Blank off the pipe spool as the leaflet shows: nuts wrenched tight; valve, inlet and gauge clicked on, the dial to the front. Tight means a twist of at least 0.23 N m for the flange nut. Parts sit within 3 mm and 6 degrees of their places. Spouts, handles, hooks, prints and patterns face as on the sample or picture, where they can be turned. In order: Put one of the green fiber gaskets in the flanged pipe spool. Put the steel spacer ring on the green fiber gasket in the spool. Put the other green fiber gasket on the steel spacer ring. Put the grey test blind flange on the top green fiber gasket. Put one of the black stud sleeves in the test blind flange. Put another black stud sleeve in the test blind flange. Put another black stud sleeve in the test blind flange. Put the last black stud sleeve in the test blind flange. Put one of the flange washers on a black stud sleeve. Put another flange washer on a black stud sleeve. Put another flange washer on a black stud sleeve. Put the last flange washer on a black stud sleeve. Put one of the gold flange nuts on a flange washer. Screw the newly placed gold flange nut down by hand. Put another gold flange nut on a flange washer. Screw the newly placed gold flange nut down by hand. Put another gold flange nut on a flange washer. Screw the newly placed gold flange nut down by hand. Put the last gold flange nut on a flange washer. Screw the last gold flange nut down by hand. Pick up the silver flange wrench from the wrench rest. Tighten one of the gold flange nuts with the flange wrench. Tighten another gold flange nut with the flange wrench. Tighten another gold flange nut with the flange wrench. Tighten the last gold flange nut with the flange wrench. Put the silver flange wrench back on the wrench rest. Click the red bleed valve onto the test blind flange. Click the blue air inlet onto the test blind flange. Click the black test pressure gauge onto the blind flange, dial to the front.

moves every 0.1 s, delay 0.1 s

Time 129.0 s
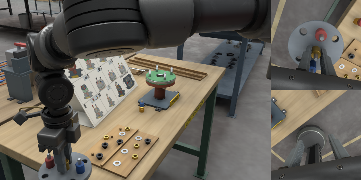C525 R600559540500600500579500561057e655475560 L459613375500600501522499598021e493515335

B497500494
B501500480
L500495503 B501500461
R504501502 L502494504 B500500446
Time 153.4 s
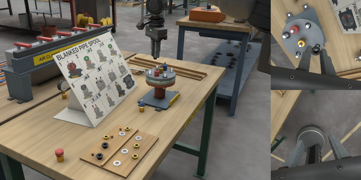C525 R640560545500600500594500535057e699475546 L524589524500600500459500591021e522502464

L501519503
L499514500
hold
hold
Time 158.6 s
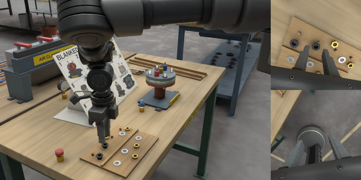C525 R640560545500600500594500535057e699475546 L477626423500600500527500596030e479520373

L500503500500504500500
L500507501500507500500
L500510501500506500500
L500510500500504500500
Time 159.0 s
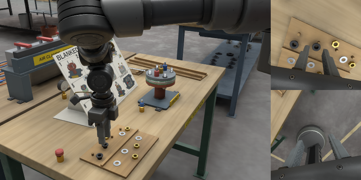C525 R640560545500600500594500535057e699475546 L477627422500600500531500595030e479521374

L499509499e500507502
L500508500e501510498
L500505500e501508498
L500502500e500501501
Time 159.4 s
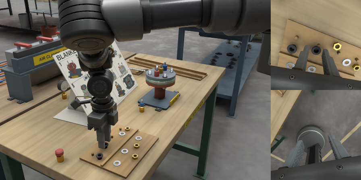C525 R640560545500600500594500535057e699476546 L477631423500600500535500594030e479524374

Le500501500
hold
hold
L500500499500500500496
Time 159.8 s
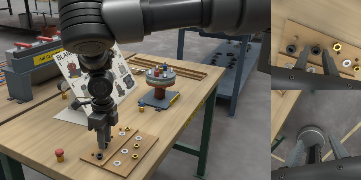C525 R640560545500600500594500535057e699475546 L477632423500600500535500594030e479525374

hold
hold
L500500500500500500496
hold
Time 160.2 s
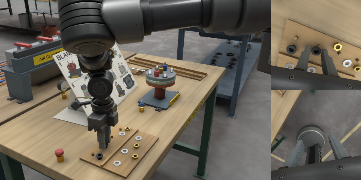C525 R640560545500600500594500535057e699475546 L477632422500600500535500594026e479525374

L500500500500500500496
hold
L500500500500500500496
hold
L500500500500500500505
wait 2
L500488501
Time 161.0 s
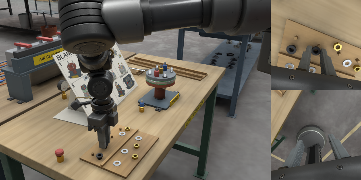C525 R640560545500600500594500535057e699475546 L477632422500600500535500594021e479525374

L501475502
L506463507
L512460515
L520465528e497482521
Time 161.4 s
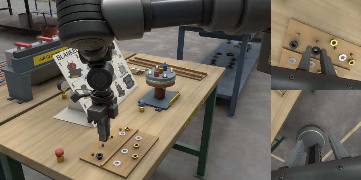C525 R640560545500600500594500535057e699475546 L478623424500600500535500594021e479521372

L527473539
L531481545
L533485547
L534485547
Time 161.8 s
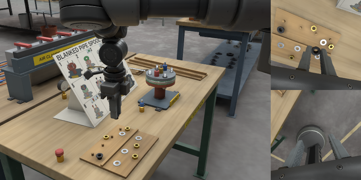C525 R640560545500600500594500535057e699475546 L487611438500600500535500594021e478515384

L534485547
L533485546e511489553
L534485547e514486553
L533486546e519481553
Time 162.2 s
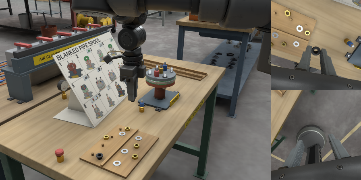C525 R640560545500600500594500535057e699475546 L501605458500600500535500594021e481512406

L534486547e523482553
L533485546
L533485546
L533485546e532483546
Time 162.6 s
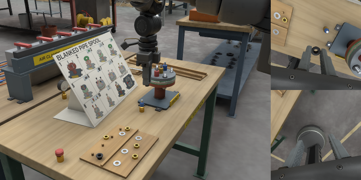C525 R640560545500600500594500535057e699475546 L514599478500600500535500594021e489505428

L533485546e536481545
L533484547e537486542
L534485547e538493539
L533485546e540495537
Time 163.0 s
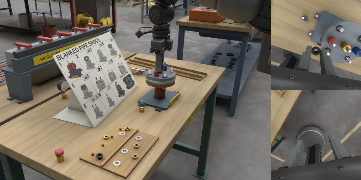C525 R640560545500600500594500535057e699475546 L527593497500600500535500594021e503499447

L531488543e541497534
L524498533e533502526
L515509522
L507517510
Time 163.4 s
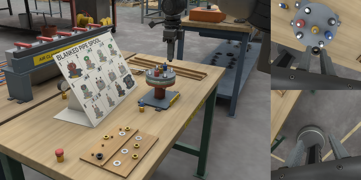C525 R640560545500600500594500535057e699475546 L540588515500600500535500594021e518498461

L501519503
L499513499
L499505499
hold
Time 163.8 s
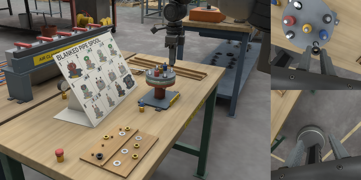C525 R640560545500600500594500535057e699475546 L541595517500600500535500594021e521503464

hold
L500503500
L500506500
L500509499
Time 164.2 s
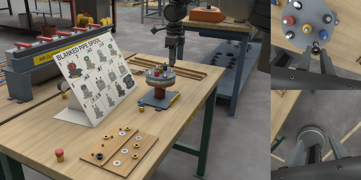C525 R640560545500600500594500535057e699475546 L541596517500600500535500594021e521503464

L500511499
L500513500
L500513500
L500512500
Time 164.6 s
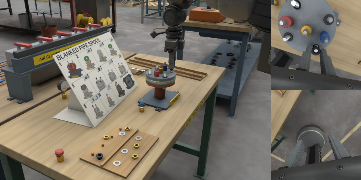C525 R640560545500600500594500535057e699475546 L541600517500600500535500594021e521507465

L500510500
L500506500
hold
hold
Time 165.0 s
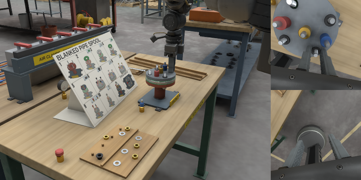C525 R640560545500600500594500535057e699475546 L541604517500600500535500594021e521509465

L500500499500500500510
L500500499500500500509
hold
hold
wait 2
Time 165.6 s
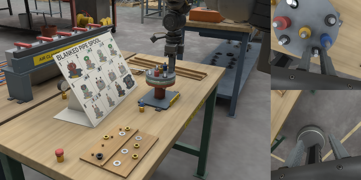C525 R640560545500600500594500535057e699475546 L541604517500600500535500594021e521509465

hold
hold
L500498500
L500487500
L500476499
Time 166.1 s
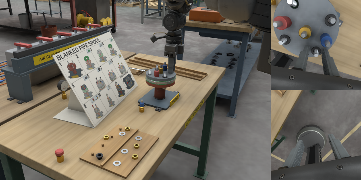C525 R640560545500600500594500535057e699475546 L541604517500600500535500594030e521509465

L495468492
L490469483
L479482469
L472499458e461494467
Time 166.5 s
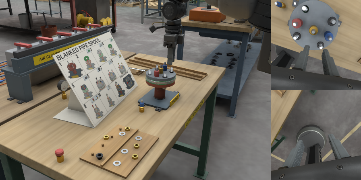C525 R640560545500600500594500535057e699475546 L539592513500600500535500594030e517502461

L467510451e459498462
L467511450
L469510451
L470510452
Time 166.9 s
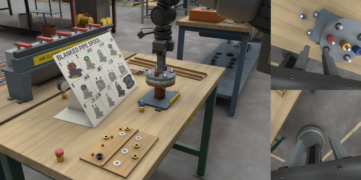C525 R640560545500600500594500535057e699475546 L526595493500600500535500594030e501500446

L469511451
L468511451
L468511451
L468511451e478504450
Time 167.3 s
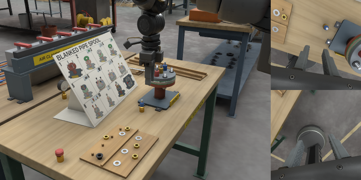C525 R640560545500600500594500535057e699475546 L514599472500600500535500594030e489503427

L468511450e481504448
L469510452e484505447
L469510452
L468510451
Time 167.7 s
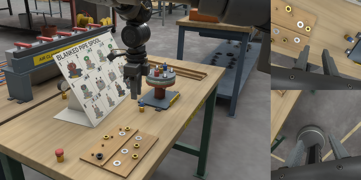C525 R640560545500600500594500535057e699475546 L501604452500600500535500594030e481505405

L468511451
L468511451
L469511451
L469510452
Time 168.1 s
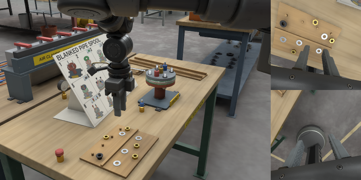C525 R640560545500600500594500535057e699475546 L488608431500600500535500594030e479510381

L469512453
L471514455
Re499500500 L479522467e507516472
L488528482e504518489
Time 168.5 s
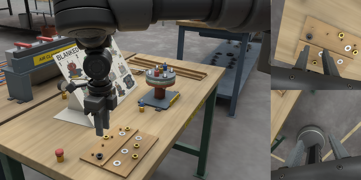C525 R640560545500600500594500535057e699475546 L476614412500600500535500594030e482514361

L495530493e500514501
L498526499e498508508
L501516501e499505505
L501505501e499501503
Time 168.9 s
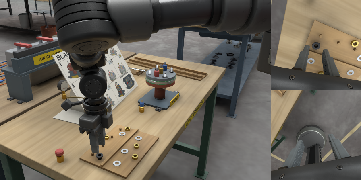C525 R640560545500600500594500535057e699475546 L474625409500600500535500594030e482520360

hold
L500499500
hold
L500504500
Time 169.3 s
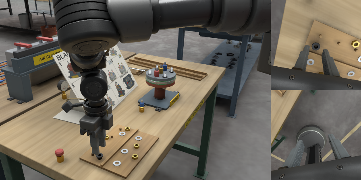C525 R640560545500600500594500535057e699475546 L475626409500600500535500594030e482520360

L500510500
L500513500
L500513499
L500510500
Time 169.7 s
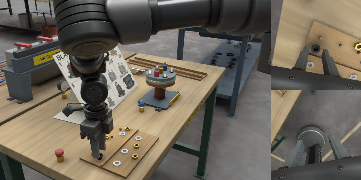C525 R640560545500600500594500535057e699475546 L474630409500600500535500594030e482521362

hold
hold
hold
L500499500500500500496
hold
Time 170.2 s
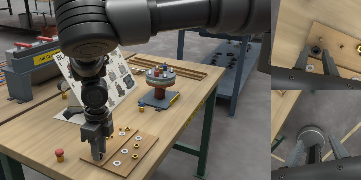C525 R640560545500600500594500535057e699475546 L475632409500600500535500594030e481523363

L500500500
L500500500500500500496
hold
L500500500500500500496
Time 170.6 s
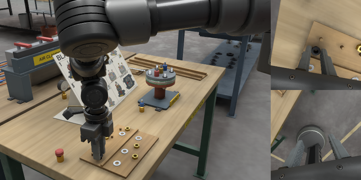C525 R640560545500600500594500535057e699475546 L474632409500600500535500594022e481523363

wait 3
L500500500500500500496
hold
hold
L501489501
L503477506
L509473520
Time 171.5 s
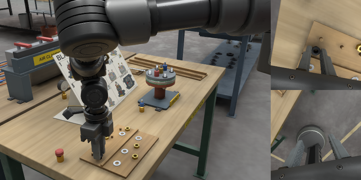C525 R640560545500600500594500535057e699475546 L475630409500600500535500594021e482522362

L516475536
L521479547
L523481551
L523483551
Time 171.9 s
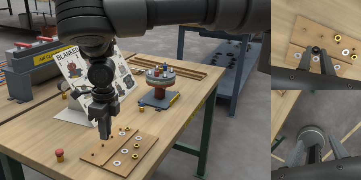C525 R640560544500600500594500535057e699475546 L480620422500600500535500594021e480519370

L523483550e498489550
L523482551
L523482551
L523482551500501500500
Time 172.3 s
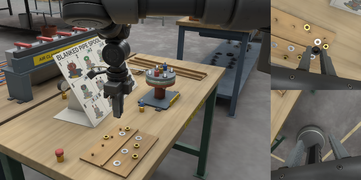C525 R640560545500600500594500535057e699475546 L489613443500600500535500594021e478515391

L523482550
L523482551
L523482551
L523482550e520486549
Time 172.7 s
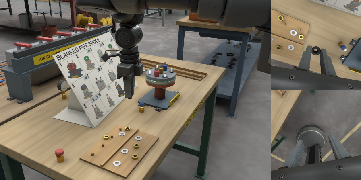C525 R640560545500600500594500535057e699475546 L498605464500600500535500594021e482512411

L523482551e525478550
L522481551e527480547
L522481551e529484544
L523483550
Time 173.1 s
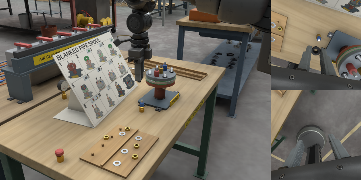C525 R640560545500600500594500535057e699475546 L507598486500600500535500594021e491504432

L522483549
L519488542
L515495533
L509507518
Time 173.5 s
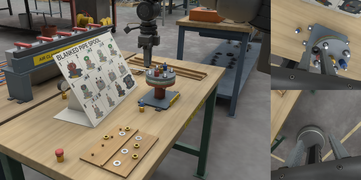C525 R640560545500600500594500535057e699475546 L515591506500600500535500594021e504501449

L503515507
L499513501
hold
hold
